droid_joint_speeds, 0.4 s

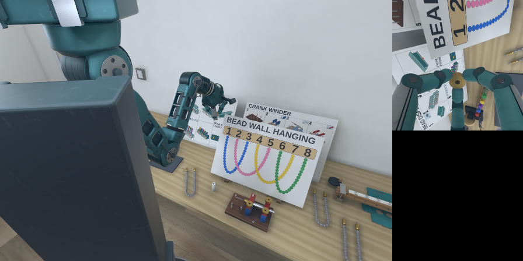R joints 38 17 125 -18 -85 -150, 435 -306 304, 34 -19 -92, -29 91 -30, 20, tips 0 -18 152, 15 9 152, -17 10 152. Torso joints 840. Base. Camera -343 -175 738, 83 -4 -56, -7 -100 -3

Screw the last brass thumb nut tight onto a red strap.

[0.58, -0.09, -0.02, 0.11, 0.03, -0.19, 0.96, 0.000, 0.000, 0.000, 0.000, 0.000, 0.000, 0.000, 0.000, 0.000, 0.000, 0.000, 0.000, 0.000]
